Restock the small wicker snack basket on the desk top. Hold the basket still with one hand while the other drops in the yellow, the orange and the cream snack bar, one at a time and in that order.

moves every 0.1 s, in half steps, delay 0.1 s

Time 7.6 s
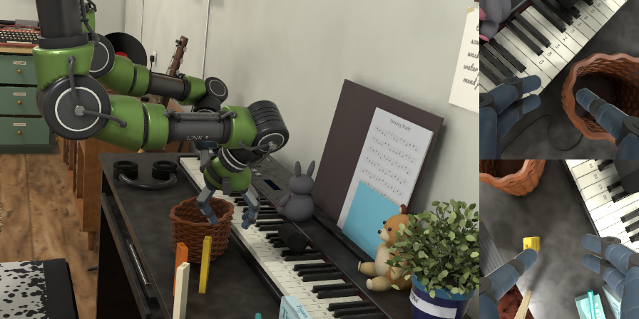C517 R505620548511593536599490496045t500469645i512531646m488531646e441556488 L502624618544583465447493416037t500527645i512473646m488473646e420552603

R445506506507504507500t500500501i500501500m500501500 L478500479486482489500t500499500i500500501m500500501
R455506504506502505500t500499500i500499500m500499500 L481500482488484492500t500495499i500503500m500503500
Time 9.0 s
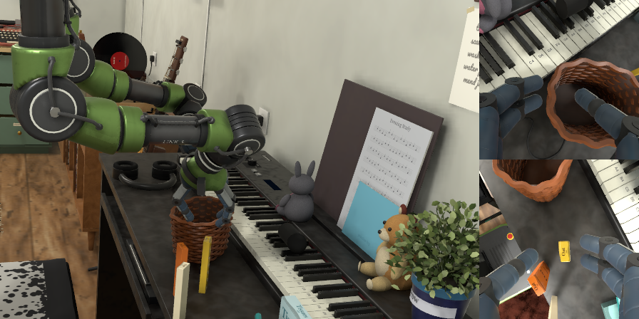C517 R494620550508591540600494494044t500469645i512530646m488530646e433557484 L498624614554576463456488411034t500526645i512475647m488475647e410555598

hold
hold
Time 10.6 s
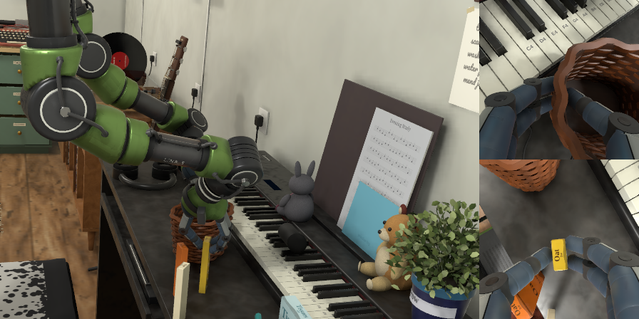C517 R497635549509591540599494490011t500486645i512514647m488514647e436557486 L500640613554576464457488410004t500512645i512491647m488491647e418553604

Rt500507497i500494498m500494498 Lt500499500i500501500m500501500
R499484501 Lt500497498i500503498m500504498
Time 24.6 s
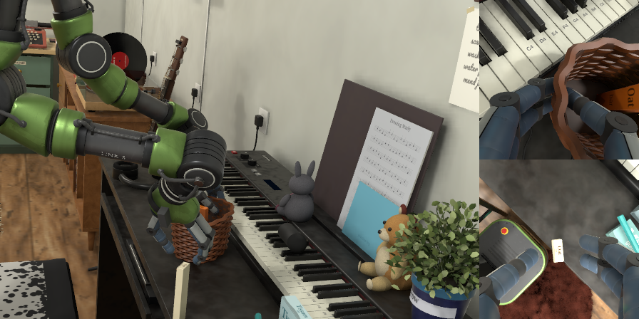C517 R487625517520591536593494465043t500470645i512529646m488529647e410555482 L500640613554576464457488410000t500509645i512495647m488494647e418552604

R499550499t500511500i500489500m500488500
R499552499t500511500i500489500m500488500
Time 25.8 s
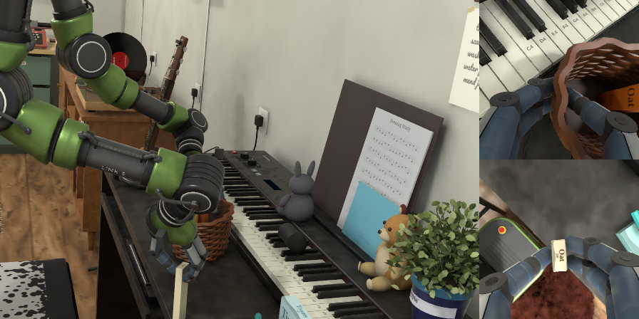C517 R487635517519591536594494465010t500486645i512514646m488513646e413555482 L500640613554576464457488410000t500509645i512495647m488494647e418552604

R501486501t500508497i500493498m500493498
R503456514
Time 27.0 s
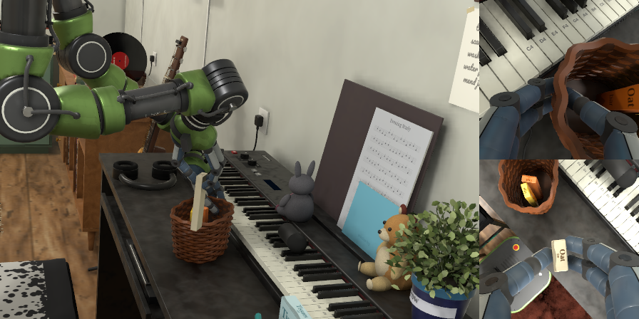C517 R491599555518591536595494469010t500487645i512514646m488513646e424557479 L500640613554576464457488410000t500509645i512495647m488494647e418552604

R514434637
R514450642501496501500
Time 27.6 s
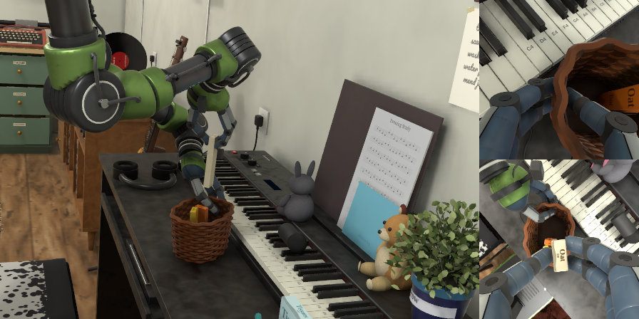C517 R495591589516592537596495472010t500487645i512514646m488513646e444555496 L500640613554576464457488410000t500509645i512495647m488494647e418553603

R503634541501496499500
R502650513501496499500
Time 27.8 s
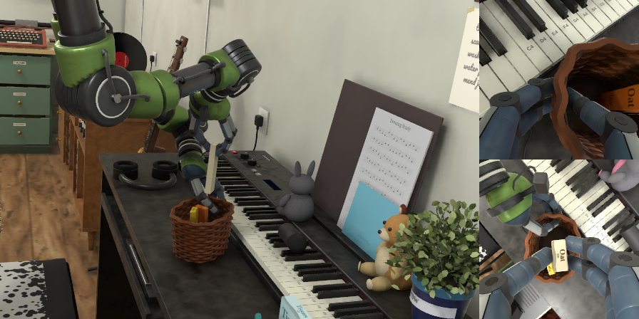C517 R495599597515592537596495473010t500487645i512514646m488513646e447554501 L500640613554576464457488410000t500509645i512495647m488494647e418553603

R501648499
R501640493
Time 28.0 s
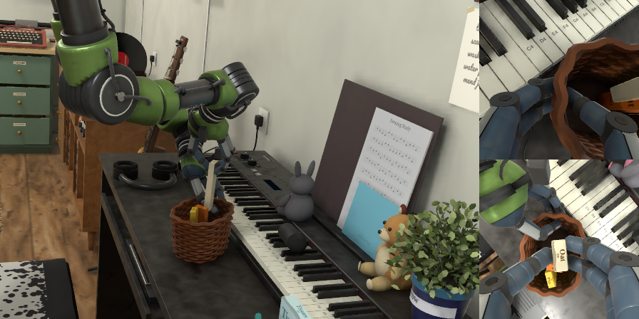C517 R495611598515591538597495474010t500487645i512514646m488513646e448553503 L500640613554576464457488410000t500509645i512495647m488494647e418553603

R500620492
R500598492
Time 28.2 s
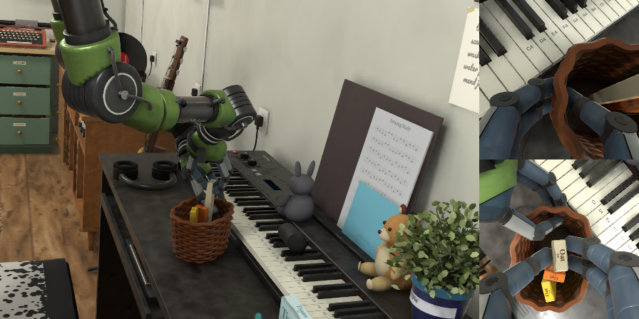C517 R495623598515591538597495475010t500487645i512514646m488513646e449553504 L500640613554576464457488410000t500509645i512495647m488494647e418553603

R498568493
R498538493
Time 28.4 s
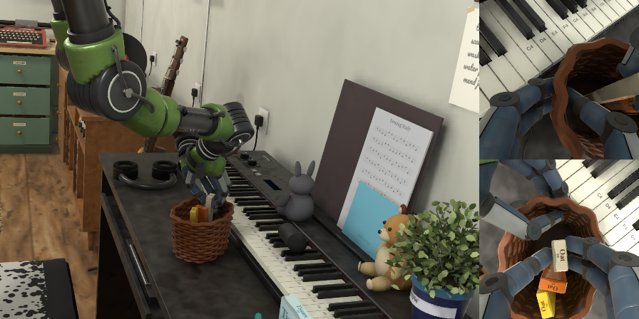C517 R495630598515591538597495475010t500487645i512514646m488513646e451552506 L500640613554576464457488410000t500509645i512495647m488494647e418553603

hold
R500506494
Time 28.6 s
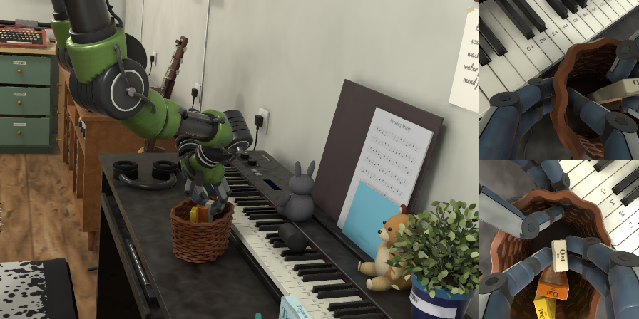C517 R495633598515591538597494475010t500487645i512514646m488513646e452552507 L500640613554576464457488410000t500509645i512495647m488494647e418553603

hold
hold
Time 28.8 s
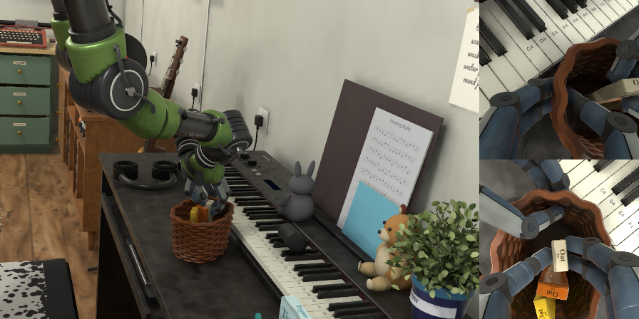C517 R495633598516591538597494475009t500487644i512514646m488513646e452552507 L500640613554576464457488410000t500509645i512495647m488494647e418553603

R498504496t500505498i500495498m500494498
R498500496t500502499i500498499m500498499
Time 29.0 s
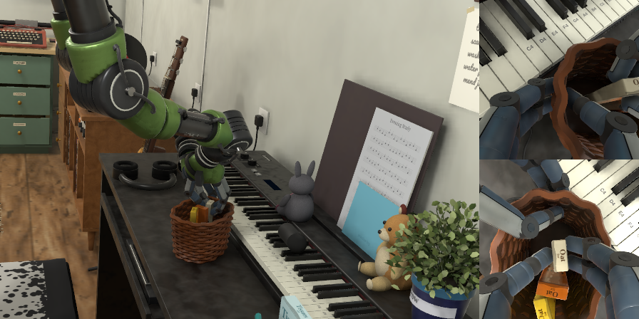C517 R495633598516591538597494475009t500487644i512514646m488513646e452552507 L500640613554576464457488410000t500509645i512495647m488494647e418552604

R498496496t500499500i500501500m500501500
R500486494t500498500i500502500m500502500
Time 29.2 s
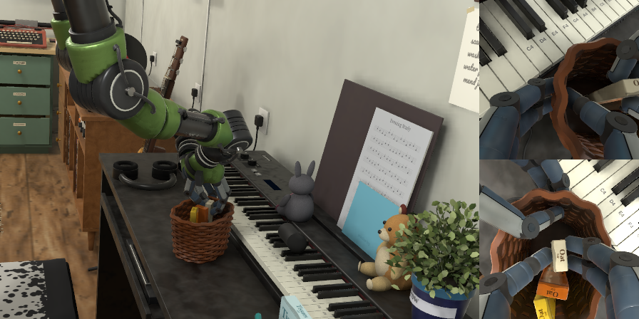C517 R495633598516591538597494475010t500486645i512514646m488513646e452552507 L500640613554576464457488410000t500509645i512495647m488494647e418553604

R501462496t500497500i500503500m500503500
R500434494t500496500i500504500m500504500
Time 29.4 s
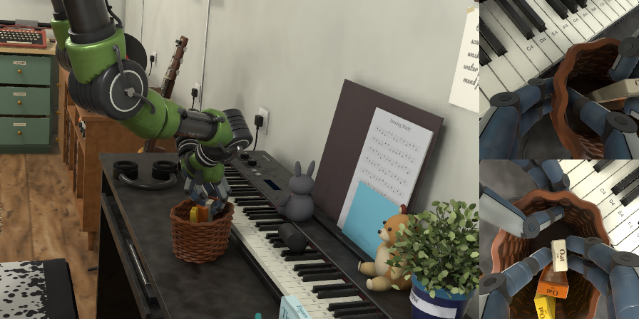C517 R495632598515591538597494475014t500484645i512515646m488514647e451552506 L500640613554576464457488410000t500509645i512495647m488494647e418553603

R501408484500506500500t500488500i500512500m500513500
R503396467500512500500t500480501i500519501m500520500
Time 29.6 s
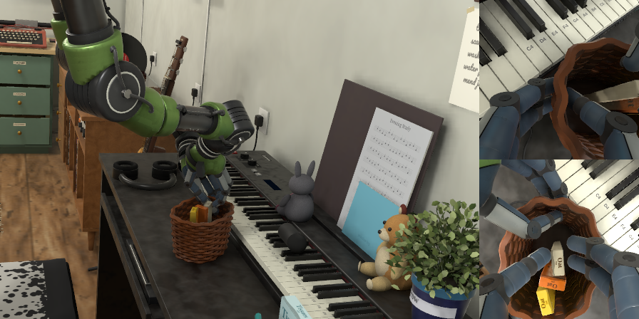C517 R496626598516591538597494475019t500482645i512518646m488517647e450552505 L500640613554576464457488410000t500509645i512495647m488494647e418553603

R508408436500522500500t500475501i500525501m500525500
R510434408500530500500t500478500i500522500m500522500 Li500506497
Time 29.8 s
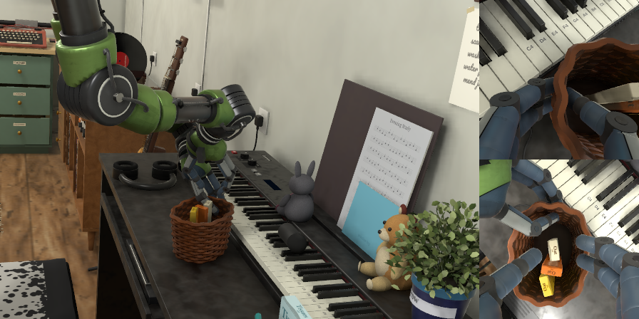C517 R496617595517591537596494471044t500469645i512530647m488530647e448553502 L500640613554576464457488410000t500509645i512495647m488494647e418553603

R512466394500532500500
R512488396500530500500
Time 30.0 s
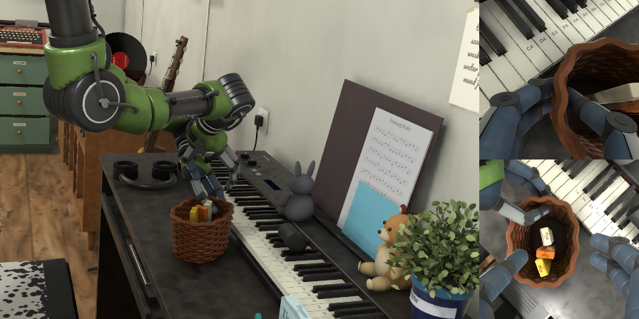C517 R497612590519591536594494465067t500457646i512541647m488541647e444555496 L500640613554576464457488410000t500509645i512495647m488494647e418553603

R512502412500522500500t500498500
R509508432500516500500
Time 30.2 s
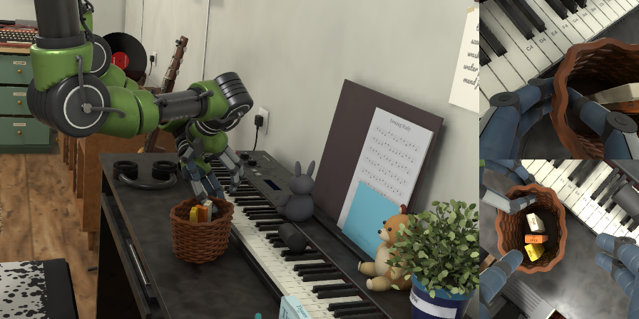C517 R498611579523591534589494455079t500451645i512547647m488547647e439556491 L500640613554576464457488410000t500509645i512495646m488494647e418553603

R506508456
hold
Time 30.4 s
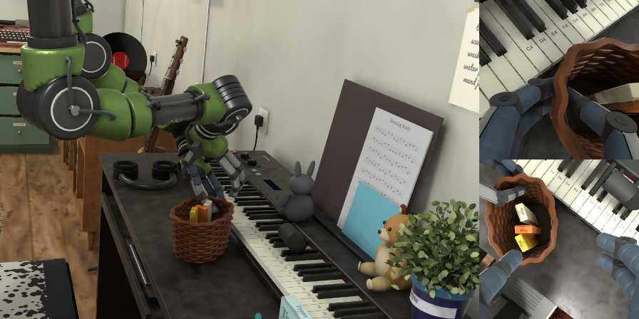C517 R498611575524591533588494452079t500451645i512547647m488547647e436557487 L500640613554576464457488410000t500509645i512495646m488494647e418553604

hold
hold
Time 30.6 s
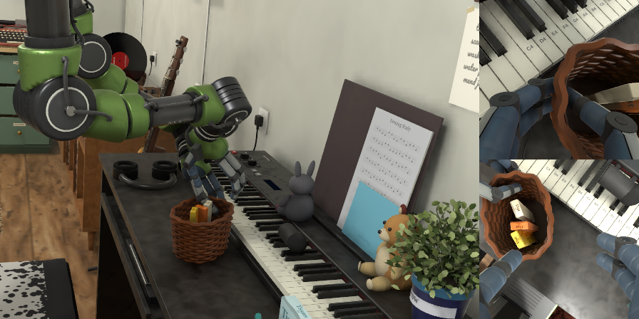C517 R499611572525591533587494451079t500451645i512548647m488547647e435557486 L500640613554576464457488410000t500509645i512495646m488494647e418553604

hold
hold
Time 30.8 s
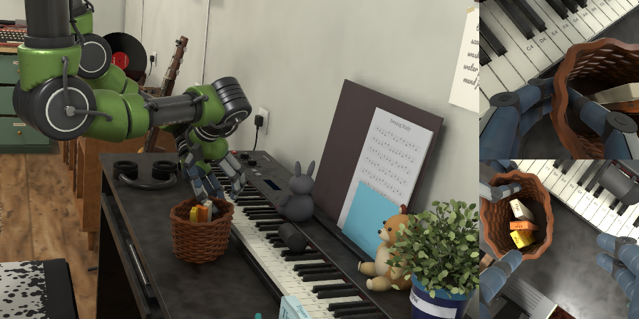C517 R499611572525591533587494451079t500451645i512548647m488547647e435557486 L500640613554576464457488410000t500510645i512495646m488494647e418553604

hold
hold
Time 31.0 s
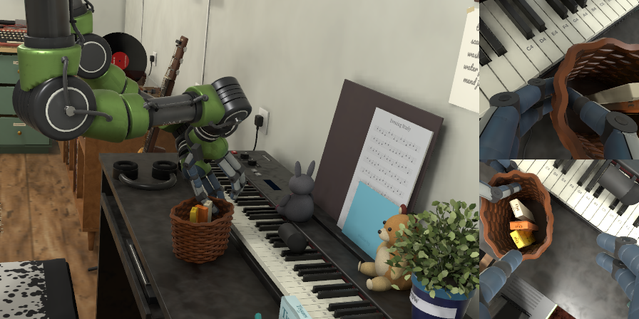C517 R499611572525591533587494451079t500451645i512548647m488547647e435557486 L500640613554576464457488410000t500509645i512495646m488494647e418553604

hold
L500498497t500496499i500503499m500504499
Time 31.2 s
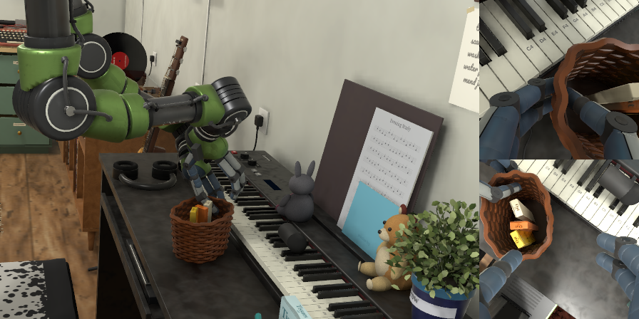C517 R499611572525591533587494451079t500451645i512548647m488547647e435557486 L500640613554576464457488410000t500509645i512495646m488494647e418553604

L500496497t500501500i500501500m500501500
L500494497t500501500i500498500m500498500
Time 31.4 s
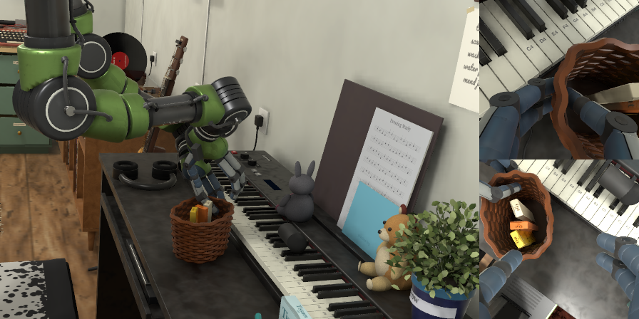C517 R499611572525591533587494451079t500451645i512548647m488547647e435557486 L500640613554576464457488410000t500510645i512495647m488494647e418553604

L499492499t500502500i500497500m500497500
L499488499t500503500i500496500m500496500
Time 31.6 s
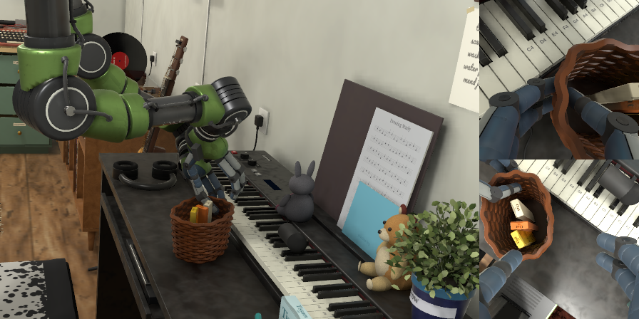C517 R499611572525591533587494451079t500451645i512548647m488547647e435557486 L500639613554576464457488410001t500512646i512494647m488492647e418553603

L499480499t500508500i500490500m500491500
L501458501t500516500i500482500m500484500
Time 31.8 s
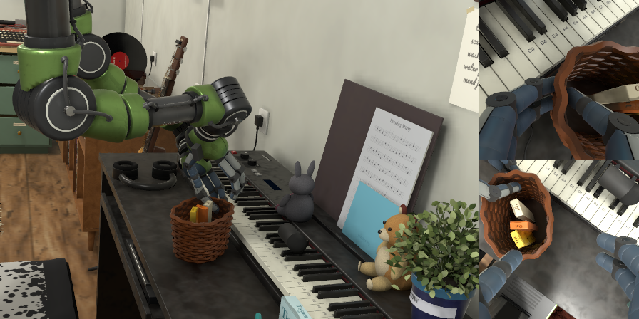C517 R499611572525591533587494451079t500451645i512548647m488547647e435557486 L500639614554576464457488410004t500513646i512492647m488491647e418553603

L503432506t500522500i500476500m500477500
L506406514t500525500i500473500m500474500
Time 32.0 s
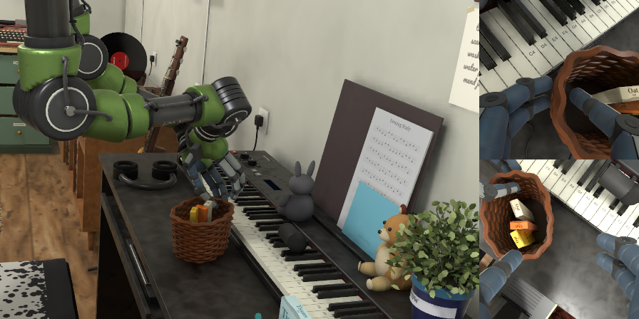C517 R499611572525591533587494451079t500451645i512548647m488547647e435557486 L500635614554576464457488410025t500523646i512481647m488481647e417553602

L511394524t500517500i500480500m500480500
L521410542
